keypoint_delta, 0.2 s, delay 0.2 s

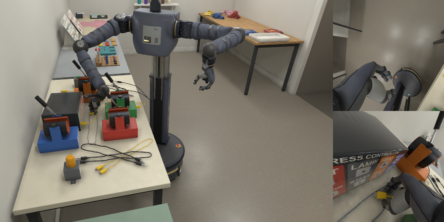R -457 897 1435, -8 99 -7, -63 0 77, 23, tips 16 27 124, 23 66 125, 6 64 124, -10 40 66, -21 39 59. L 194 579 1231, -55 74 39, -78 -62 7, 27, tips 15 -26 124, 24 -68 126, 6 -68 125, -10 -40 66, -22 -39 60. Base. Camera 1711, 2 52 85, 100 -4 0

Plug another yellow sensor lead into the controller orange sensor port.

R500502500484499518514499482t502527491i499489497m500489496r500500497l501500497 L499500500497497500504503499t500500500i500499500m500499501r500500500l500500500 B500500500
